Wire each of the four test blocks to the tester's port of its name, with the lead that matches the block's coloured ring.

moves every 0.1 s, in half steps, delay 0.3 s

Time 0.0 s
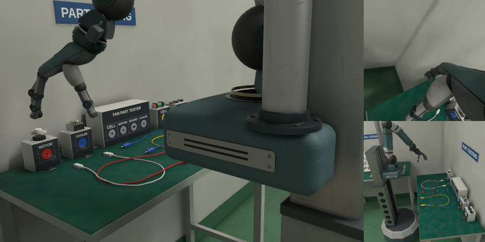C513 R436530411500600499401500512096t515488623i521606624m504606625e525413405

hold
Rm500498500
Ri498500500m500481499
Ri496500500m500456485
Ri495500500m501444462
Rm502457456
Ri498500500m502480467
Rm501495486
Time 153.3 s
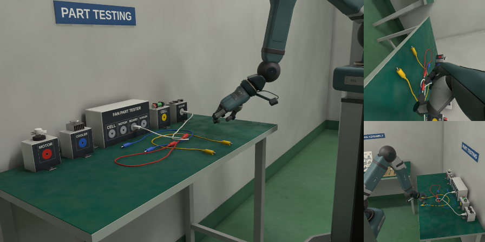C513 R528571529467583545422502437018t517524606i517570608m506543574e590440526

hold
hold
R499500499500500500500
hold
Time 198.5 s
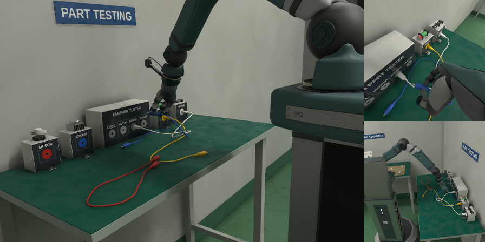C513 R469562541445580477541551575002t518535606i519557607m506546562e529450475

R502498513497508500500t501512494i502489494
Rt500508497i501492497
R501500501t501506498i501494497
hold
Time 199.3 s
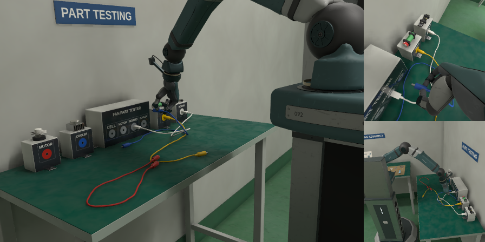C513 R471561548441578480553556563002t518534606i519557607m506546562e529454478

hold
R490520507499504501500
R482540513499508501500
R479552516497510503500t501507497
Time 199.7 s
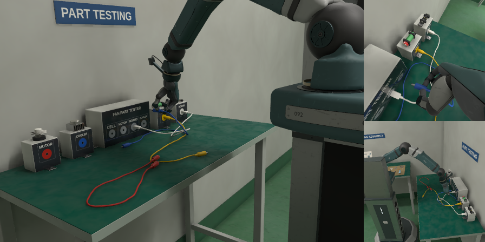C513 R471561548442578479554556563002t518534606i519557607m506546562e529454478

R478550517499510504500t500506497
R475544517500508503500t501508496i501493496
R475536517499508501500t501509495i501491495
R485520513t501508496i501493496
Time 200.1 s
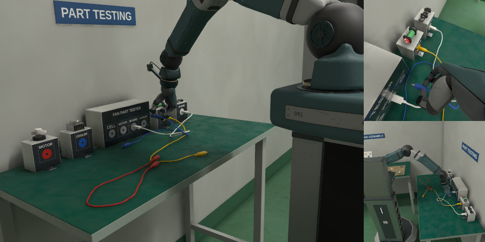C513 R467570551440578481557558559002t518534606i519557607m506546562e525465482

R496506504t501509496i502491495
Rt500506498i501494497
hold
hold
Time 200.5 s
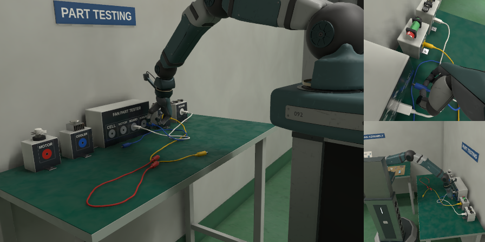C513 R463576554438577483558559555002t518535606i519557607m506546562e523472483

R499498501503498500500
R497498503506496503500
R493500504504496501500
R490500507
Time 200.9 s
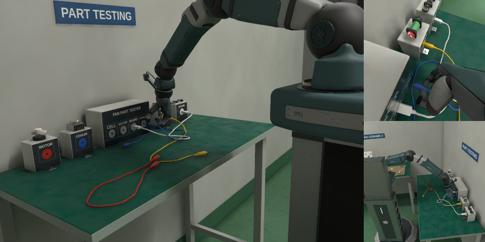C513 R463576554438577484558559556002t518534607i519557607m506546562e523472483

R492500506
R496500504
R499502501
R497504503
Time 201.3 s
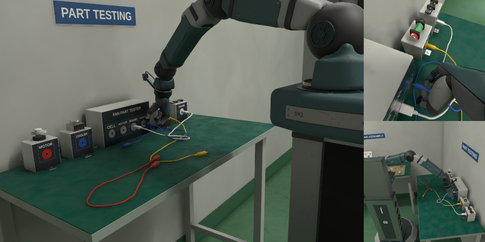C513 R461576556438576484556558559002t517534607i519557607m506546562e523473483

R496502501
R494498503t502508496i502493496
Rt502509495i502491495
R493498504t502511495i502490494
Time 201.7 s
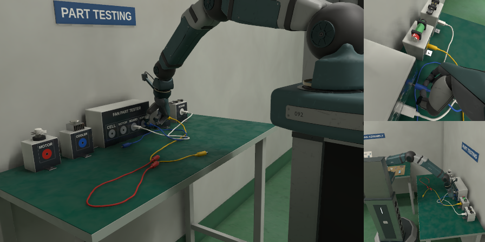C513 R460576556438576484556558558002t517534607i519557607m506546562e523474484

Rt503512494i502489493
Rt503513494i502488493
Ri501486492
Ri498486491
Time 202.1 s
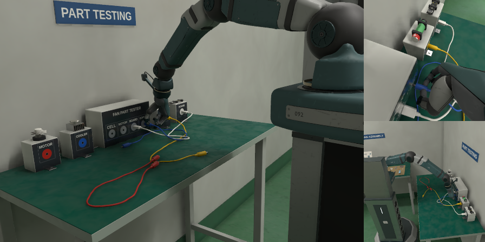C513 R460576556437576484556559558001t516535606i519557607m506546562e523474484

hold
hold
R494502503t505519489i503481487m500499501
R492502506500498500500t506521487i504479484
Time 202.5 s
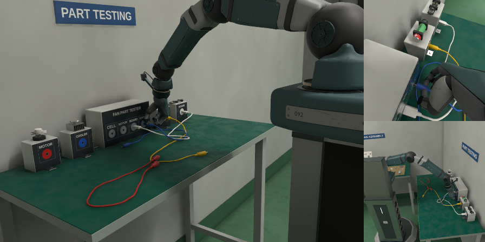C513 R460576556437576484556558558001t516536606i519557607m506546562e522475484

R489502506t506522486i504478483
R489502506
R487502507i505478484
R486500509
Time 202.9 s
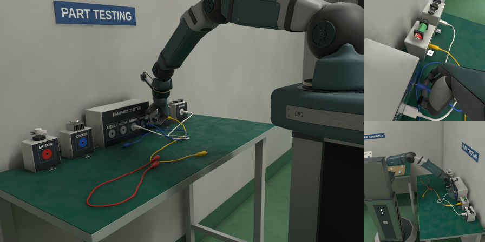C513 R459576557438576484556558559000t516536605i519557607m507545563e522476484

R486498506
R486494506
R489494509
R492496514
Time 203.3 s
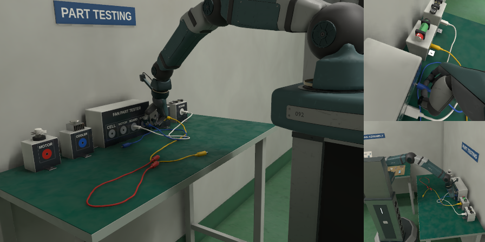C513 R458577557438576483556559558000t515536605i519557607m507545563e522477484

R492500514
R493506510t506522486i505479485
R492508506
R490508502
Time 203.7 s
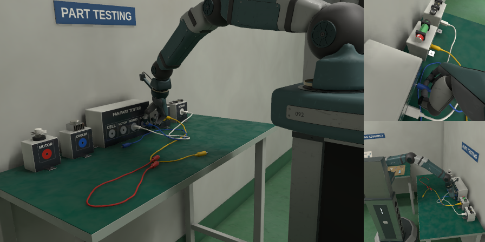C513 R458576558438576484556558559000t515536605i519557607m507545563e522478484

R487506499500498500500
R486502497
R489502500
R492502506
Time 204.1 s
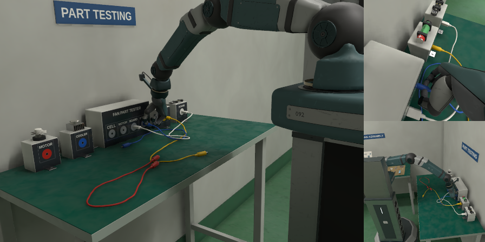C513 R458576558437576484556558559000t515536605i519557607m507545563e522478484

hold
hold
R494500503t505517490i504483489
R496500501500500500500t501506497i501493497
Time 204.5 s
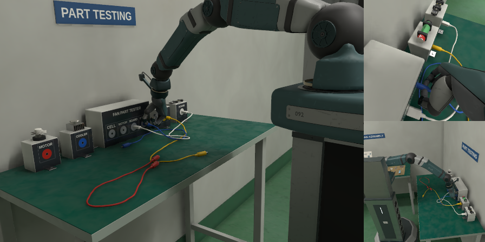C513 R458576558438576484556558559000t515536605i519557607m507545563e522478484

R497500500t500499500i500501500
Rt500497500i500503500
R497500500t500495500i499504499
Rt501491501i499508500m500499505
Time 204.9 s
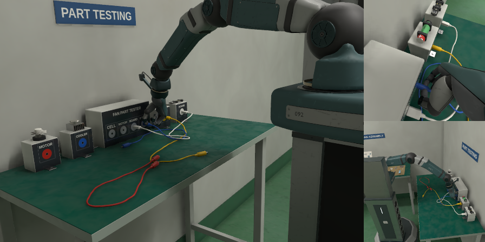C513 R458576558437576484556558559000t514536605i518557607m507545563e522477484

Rt502493501i499508500m500498507
Rt502497501i499505500m500498507
Ri500501500m500500506
Rt501501500i500499500m500501504
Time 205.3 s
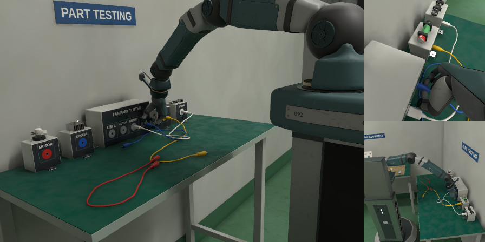C513 R457576558438576484556558559010t515529605i518564607m507544566e522477484

R503496500t501496500i500503500m500501503
R514480506499502499500t500496500
R528460505500504500500
R539442488503498500500
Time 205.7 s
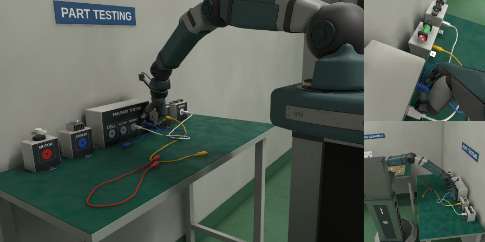C513 R458576558438576484556558559013t517527606i517567607m507543573e522477484

R541432464508486500500
R516448443517468500500
R487474434525452500500
R468496432528444497500
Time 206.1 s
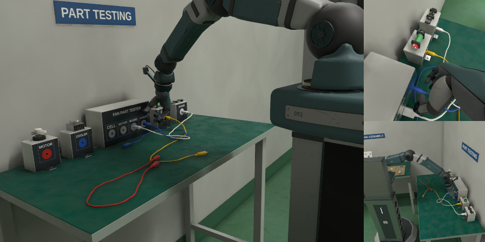C513 R464566557438577484555557561018t517524606i517570607m507544574e527462481

R464506434530444495500
R461522434531444497500
R458538437532446495500
R458548442531452497500
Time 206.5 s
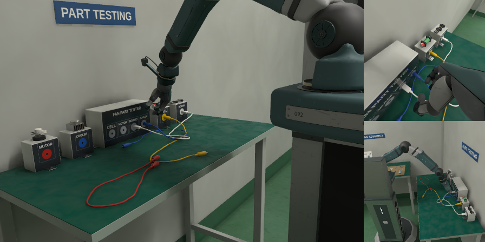C513 R462562542445581478529543586018t517524606i517570607m507544574e526451473

R463548449528458497500
R470538459523468497500
R479528470516478498500
R487516482510486498500
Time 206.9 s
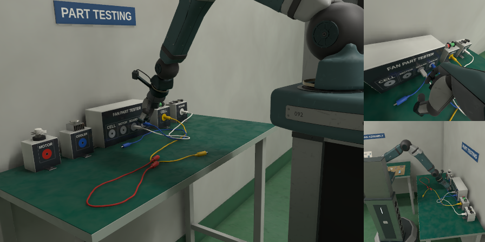C513 R453572528457588480489517598018t517524606i517570607m507544574e520454470

R493508490
R496502496501498501500
hold
hold
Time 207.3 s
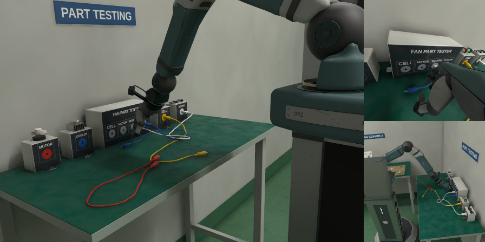C513 R450576524461590482478509597018t517524606i517570607m507544574e517456469

R492512500500498500500
R483524503t500501500
R477528506500498500500
R480526506500498500500
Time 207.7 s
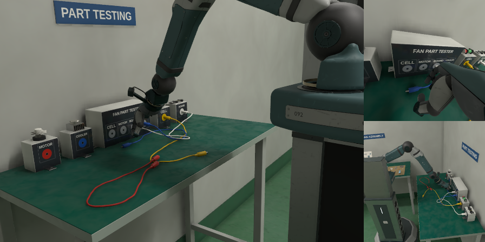C513 R449577524461590483477509597018t517524606i517570607m507544574e517457470

R482528502500498500500
R486528497500498500500
R491524497
R497514500
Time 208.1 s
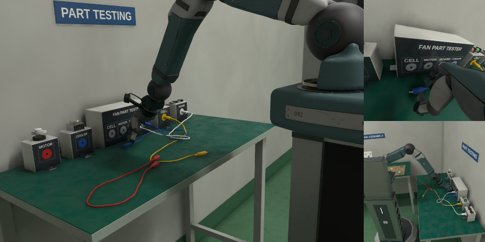C513 R445583525461590482475509597018t517524606i517570607m507544574e514464471

R501508499
Ri499500501
R501506499i499501502
hold
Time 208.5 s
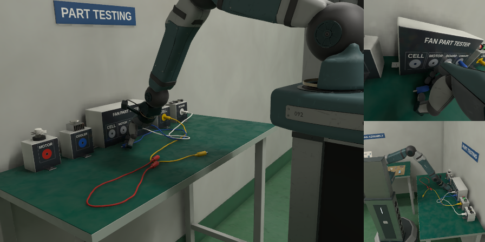C513 R444586525461590482475508596017t517524606i518569606m507544574e512467471

Rt501504500i500497502
Rt501505500i500496501
hold
Ri500496501
Rt500502500i500496501
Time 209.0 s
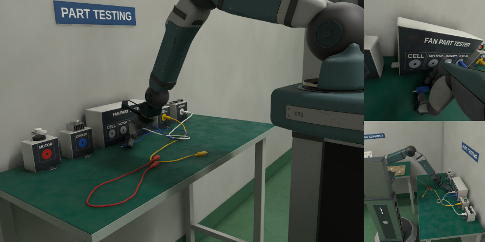C513 R444586525461590482475508596015t517526606i518568607m507544574e513467472

Ri500496501
Rt499497500i500496501
Rt500496500i500496501
Ri500496501
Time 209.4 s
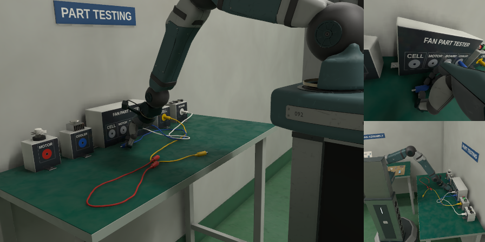C513 R444586525461590482475508596008t517530606i518563607m507544574e513467472

Ri500496500
Ri500496500
Ri500496501
Ri500496501
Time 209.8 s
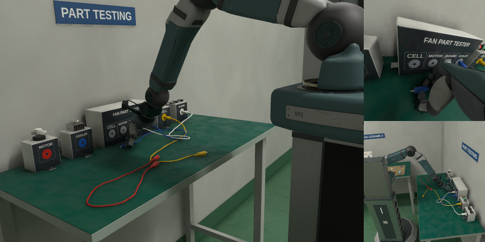C513 R444586525461590482475508596009t517527606i518559607m507544574e513467472

Ri500496501
Rt500503499i500499499
Rt501509497i501495497m500500498
Rt501514495i502491494m500500497
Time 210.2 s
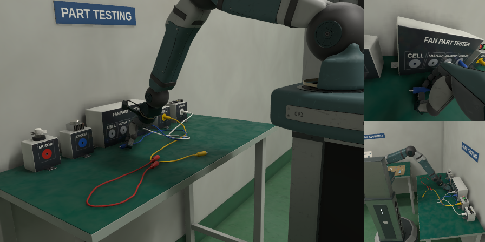C513 R444586525461590482475508596008t517526606i519554607m507544574e512467472

Rt501513495i502490494m500500497
Rt501513494i503487493m500500497
Rt500512493m500500497
Rm500500497
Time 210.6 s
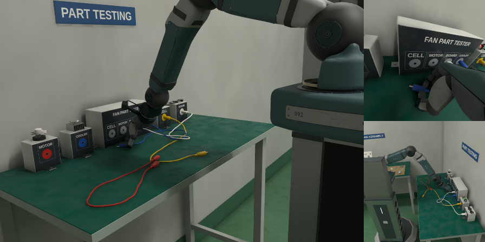C513 R444586525461590482475508596002t519532607i519554607m507544571e512467471

Rm500500497
hold
Rm500500497
R499492499
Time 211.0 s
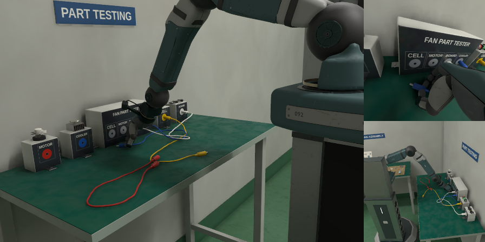C513 R444586525461590482475508596001t519533607i519554608m507544568e512467471

R500472497m500500497
R494450486489510503500t499508494i503487492
R488436466475522506500t498504497i502491495m500501498
R481436451466532506500t498503497
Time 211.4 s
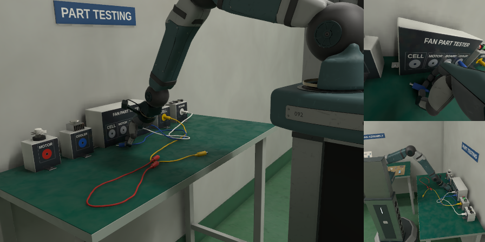C513 R444584525461590482475509596001t519533607i519555608m507544565e513464471

R480440444463538506500
R477448441462542505500t499505495i501489493
R475456439462542502500t500507494i502488492
R471470438463544500500t499506495i500489493
